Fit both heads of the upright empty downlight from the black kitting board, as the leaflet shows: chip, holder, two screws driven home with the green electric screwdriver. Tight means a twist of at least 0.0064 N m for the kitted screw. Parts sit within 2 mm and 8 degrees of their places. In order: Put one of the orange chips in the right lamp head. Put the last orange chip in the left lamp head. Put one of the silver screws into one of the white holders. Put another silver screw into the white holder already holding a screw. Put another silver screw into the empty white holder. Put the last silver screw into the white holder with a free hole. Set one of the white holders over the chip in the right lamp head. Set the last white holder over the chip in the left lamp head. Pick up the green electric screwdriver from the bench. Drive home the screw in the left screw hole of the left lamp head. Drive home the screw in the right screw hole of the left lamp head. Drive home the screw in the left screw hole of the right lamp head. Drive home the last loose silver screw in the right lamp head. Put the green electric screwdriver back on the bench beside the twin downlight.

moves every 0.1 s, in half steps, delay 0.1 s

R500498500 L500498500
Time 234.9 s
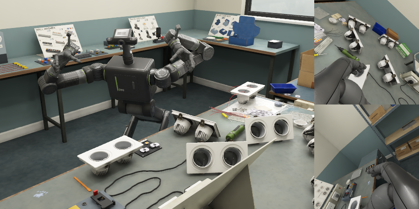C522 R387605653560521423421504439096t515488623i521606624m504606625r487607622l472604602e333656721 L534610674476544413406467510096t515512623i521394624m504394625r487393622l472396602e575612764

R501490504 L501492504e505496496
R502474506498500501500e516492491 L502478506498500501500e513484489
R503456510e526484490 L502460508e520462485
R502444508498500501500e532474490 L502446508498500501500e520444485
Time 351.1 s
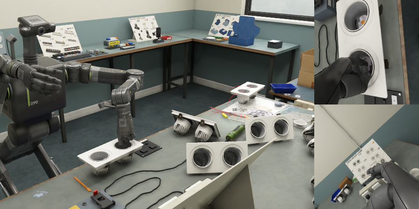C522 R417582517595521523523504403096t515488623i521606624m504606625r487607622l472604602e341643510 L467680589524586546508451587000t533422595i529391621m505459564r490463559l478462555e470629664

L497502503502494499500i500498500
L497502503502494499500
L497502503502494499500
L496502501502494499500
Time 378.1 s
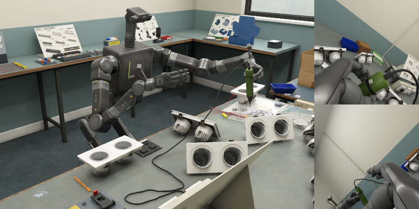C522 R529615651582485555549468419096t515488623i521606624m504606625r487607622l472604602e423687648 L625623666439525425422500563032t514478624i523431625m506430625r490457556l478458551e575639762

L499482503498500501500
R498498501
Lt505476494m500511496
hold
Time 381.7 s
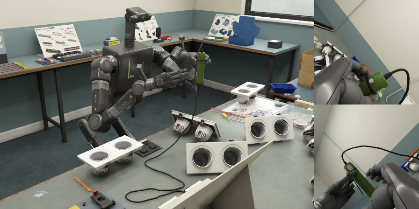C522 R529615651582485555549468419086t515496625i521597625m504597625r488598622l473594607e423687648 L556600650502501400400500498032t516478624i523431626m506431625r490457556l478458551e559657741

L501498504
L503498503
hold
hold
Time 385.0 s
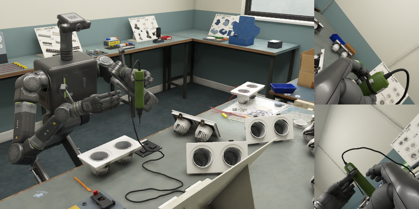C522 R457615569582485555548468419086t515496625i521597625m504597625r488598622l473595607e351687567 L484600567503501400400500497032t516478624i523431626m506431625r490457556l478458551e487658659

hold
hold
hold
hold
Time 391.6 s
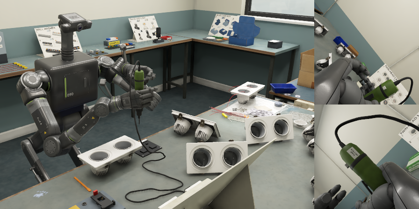C522 R496612573583485555549471418021t517520624i515569625m506545580r490541576l478538573e388681575 L484602586500505400400502500057t515490625i523418625m506417625r490460566l479461561e493660672

R465552530497506499500t497516498m500498492r500500487l500503480 L500532525527516485500
R456566539496506499500r500500486l500504479e445552545 L500536519531518484500
R456570539496504499500t497515499m500498491r500500485 L497536518532520483500
R464566530m501498490r500501484 L497538518532520483500e522476562
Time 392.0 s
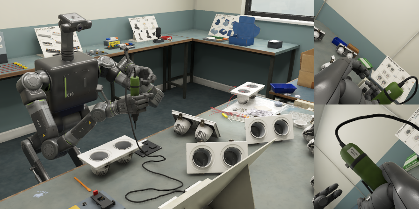C522 R490623579584485551545469417018t516524623i515569625m506545580r490541576l478538573e378691584 L484609591491523403401510512057t515490625i523418625m506417625r490460566l479461560e497658684

R477556520498502501500t497515499r501501483l500503478 L499538517532520483500
R488536510m501498489r501501482 L501536516532520481500
R495520504t497517498m500498488l500503479 L500538515532520483500
R498506501m500498487r500501481l500503477 L499536515532520483500
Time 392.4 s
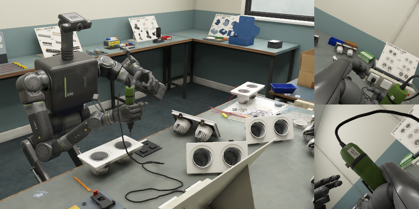C522 R486633583585485550544468416019t516522624i515569625m506545580r490541576l478538572e372695588 L484617594483543411405516526057t515490625i523418625m506417625r490460566l479461560e499654692

Rt497518498 L496538514532520483500
Rm501499486r501501480l501501478 L496538514532520481500
Rt497519498 L498538513530520482500
Rm501499485r501500479 L499538515532520483500
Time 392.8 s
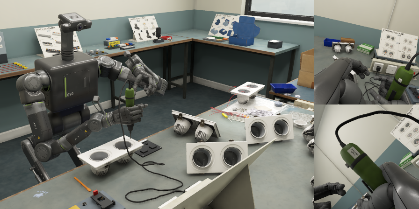C522 R486634583585485551544468416020t515522624i515569625m506545579r490540576l478537572e371695588 L484625598478562425412520543057t515490625i523418625m506417625r490460566l479461560e501650699

Rt498520498l501501477 L496538514532520483500
R496496499t498521497m501499484r501500478l501501478 L496538514532520483500
L496540514532520483500
L496538514532520483500
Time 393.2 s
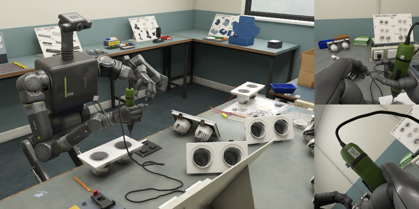C522 R486634583585485551544468416020t515522625i515569625m506545579r490540576l478537572e371695588 L484635602477581446422518560057t515490625i523418625m506417625r490460566l479461560e503645702

Rt498521497m501499483 L495540512532520481500
L495540512530520482500
L495540512532520481500
L494540514532518483500
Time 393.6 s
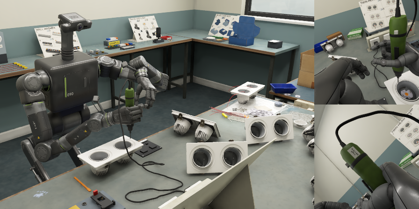C522 R486634582585485551544468416019t515523625i515569625m506545579r490540576l478537572e371695588 L484644605481593468433512573057t515490625i523418625m506417625r490460566l479461560e504643700

Rm500499482 L494540513531518484500
Rr500500478 L495544510527518485500
Rm500498482 L494544508523516486500
Rm501498481 L496544508516510491500
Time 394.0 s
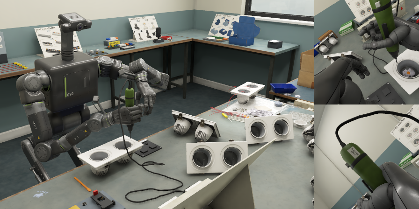C522 R486634582585485551544468416019t515523625i515569625m506545579r490540576l478537572e371695588 L483652608488598487443504582057t515490625i523418625m506417625r490460566l479461560e504642698

L497542505511504494500
Rm501499480 L496534501e499508509
Rt499521497 L496524499
L498510501
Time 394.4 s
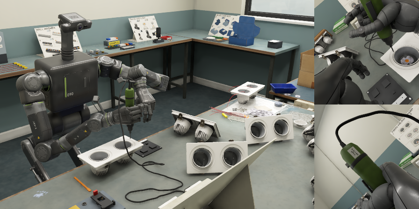C522 R486634583585485551544468416019t515523625i515569625m506545579r490540575l478537572e371695588 L483661609492600496447499585057t515490625i523418625m506417625r490460566l479461560e504644699

Rm501498480
Rt499521497
Rt500521497m501499480
hold
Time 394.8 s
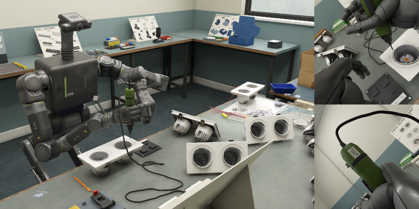C522 R486634583585485551544468416019t515523625i515569625m506544579r490540575l478537572e371695588 L483662609492600496447499584057t515490625i523418625m506417625r490460566l479461560e503644699

hold
Rm501498480
Rr501501478 L495496497
Rt500520497
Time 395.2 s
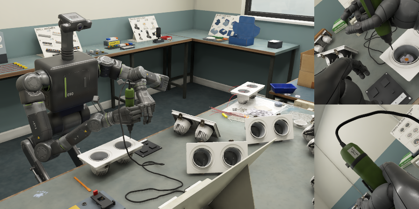C522 R486634583585485551544468416018t516523624i515569625m506544579r490540575l478537572e371695588 L483662609492600496446499584057t515490625i523418625m506417625r490460566l479461560e503644699

hold
hold
Rl500501479
hold
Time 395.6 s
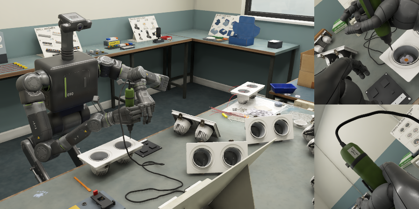C522 R486634582585485551544468416018t517524624i515569625m506544579r490540575l478537572e371695588 L483662609492600496446499584057t515490625i523418625m506417625r490460566l479461560e503644699

Rt499519497
Rt499518497
hold
Rt499517498r500501478
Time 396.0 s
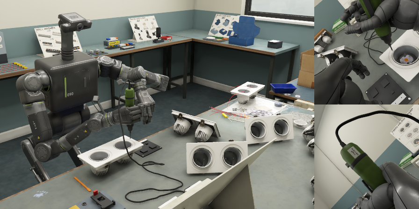C522 R486634583585485551544468416017t518525624i515569625m506544579r490540575l478537572e371695588 L483662609492600496447499584057t515490625i523418625m506417625r490460566l479461560e503644699

Rt499516498
Rt499515498
Rt499516498
hold
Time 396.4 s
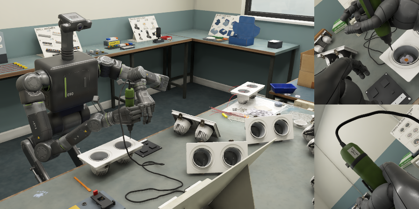C522 R486634583585485551544468416017t518524624i515569625m506544579r490540575l478537572e371695588 L483662609492600496446499584057t515490625i523418625m506417625r490460566l479461560e503644699

Rt499515499
hold
Rt497504500i500494500m501498491r500501486l501502484
Rt497502500i501489500m500499494r500501489l501502487
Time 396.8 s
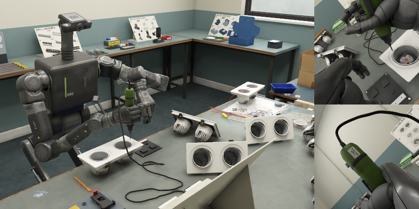C522 R486634583585485551544468416019t518522625i515569625m506544579r490540575l478537572e371695588 L483662609492600496446499584057t515490625i523418625m506417625r490460566l479461560e503644699

Rt498509499i501496499m500499495r500500490
Rt499523495i502488495r500500490l501502487
Rt501537489i504479489
Rt502542484i505473485
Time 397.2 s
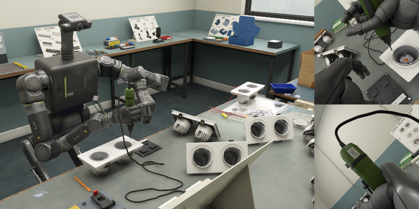C522 R486634583585485551544468416011t518524623i517556622m506545580r490541576l478538573e371695588 L483662609492600496446499584057t515490625i523418625m506417625r490460566l479461560e503644699

Rt501534487i503482490
Rt501527490i501492496
hold
hold
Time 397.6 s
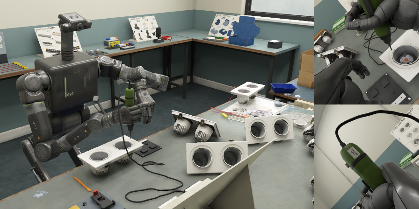C522 R486634583585485551544468416000t518535620i519544617m506545580r490541576l478538573e371695588 L483662609492600496446499584057t515490625i523418625m506417625r490460566l479461560e503644699

hold
hold
hold
hold
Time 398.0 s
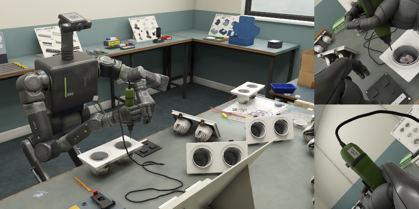C522 R486634583585485551544468416000t518535620i519545618m506545580r490541576l478538573e371695588 L483662609492600496446499584057t515490625i523418625m506417625r490460566l479461560e503644699

R497494499
hold
hold
hold
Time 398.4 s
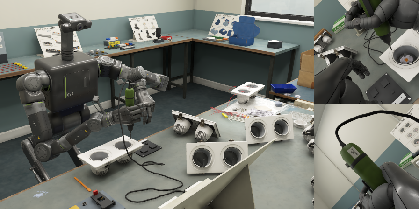C522 R486634582585485551544468416000t518535620i519545618m506545580r490541576l478538573e371695588 L483662609492600496446499584057t515490625i523418625m506417625r490460566l479461560e503644699

R496496501t501527489
hold
hold
hold
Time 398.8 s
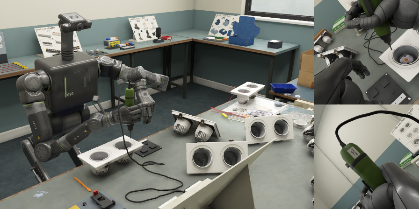C522 R486634582585485551544468416000t518535620i519545618m506545580r490541576l478538573e371695588 L483662609492600496446499584057t515490625i523418625m506417625r490460566l479461560e503644699

hold
hold
hold
hold
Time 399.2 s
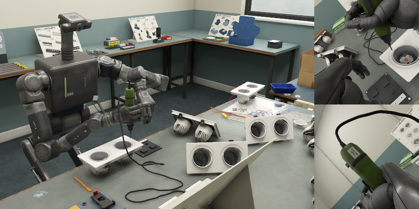C522 R486634582585485551544468416000t518535620i519545618m506545580r490541576l478538573e371695588 L483662609492600496446499584057t515490625i523418625m506417625r490460566l479461560e503644699

Rt502526489
hold
hold
hold
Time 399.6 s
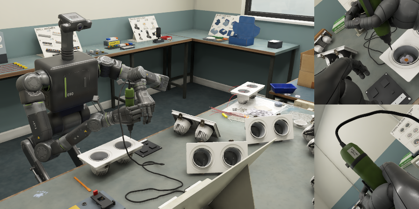C522 R486634582585485551544468416000t519535620i519545618m506545580r490541576l478538573e371695588 L483662609492600496446499584057t515490625i523418625m506417625r490460566l479461560e503644699

hold
hold
hold
hold
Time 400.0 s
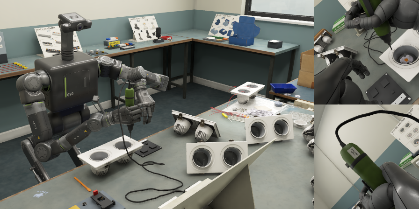C522 R486634582585485551544468416000t519536620i519545618m506545580r490541576l478538573e371695588 L483662609492600496446499584057t515490625i523418625m506417625r490460566l479461560e503644699

R492502502
R487508506498500501500
R479522513
R474530517496500501500
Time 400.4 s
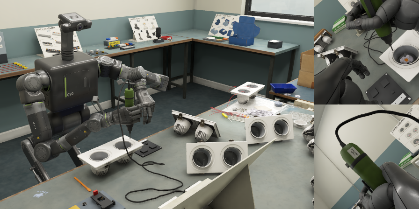C522 R485635583585485551544468416000t519536620i519545618m506545580r490541576l478538573e370695589 L483662609492600496446499584057t515490625i523418625m506417625r490460566l479461560e503644699

R473542515
R478544511
R487544506499500503500
R495538504
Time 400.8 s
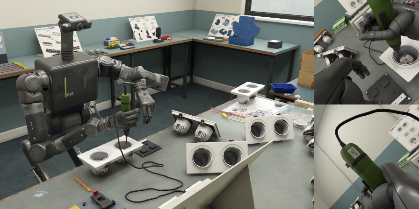C522 R480643586585486551544467417000t519536620i519545618m506545580r490541576l478538573e362698591 L483662609492600496447499584057t515490625i523418625m506417625r490460566l479461560e503644699

R498526501
R498514501
R497502499
hold
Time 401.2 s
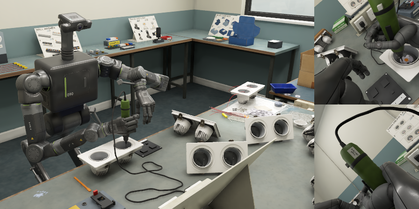C522 R480649586585486551544467417000t519536620i519545618m506545580r490541576l478538573e359698592 L483662609492600496446499584057t515490625i523418625m506417625r490460566l479461560e503644699

R498496501
hold
hold
hold
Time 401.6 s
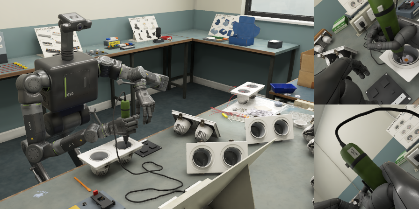C522 R480649586585486551544467417000t519536620i519545618m506545580r490541576l478538573e359698592 L483662609492600496446499584057t515490625i523418625m506417625r490460566l479461560e503644699

hold
hold
hold
hold
